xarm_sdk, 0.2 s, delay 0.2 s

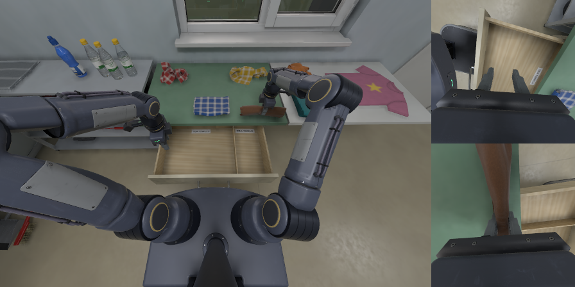R 609 -272 807, 0 0 -100, -100 4 0, 21. L 352 213 893, 0 0 -100, 99 17 0, 40. Base. Head 0 60. Camera 40 0 1432, 50 0 -87, 0 -100 0
right.set_servo_cartesian([608.7, -272.3, 807.3, -179.9, -0.2, -92.3])
right.set_gripper_position(162)
left.set_servo_cartesian([351.8, 213.5, 892.5, -180.0, 0.0, 99.8])
left.set_gripper_position(307)
base.move(0.0, 0.0, 0.0)
head.move(0.0, 60.2)

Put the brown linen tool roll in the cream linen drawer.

right.set_servo_cartesian([591.9, -267.0, 812.6, -180.0, 0.1, -96.9])
right.set_gripper_position(133)
left.set_servo_cartesian([351.7, 213.5, 892.6, -180.0, 0.0, 99.8])
